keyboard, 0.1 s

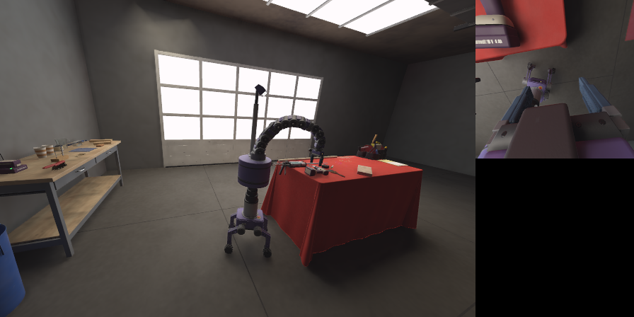R 773 433 1449, 0 100 0, 35 0 -94, 94. Base. Camera 624, 1 28 96, 100 -5 0

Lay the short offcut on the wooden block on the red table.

B -29 3 -3.5
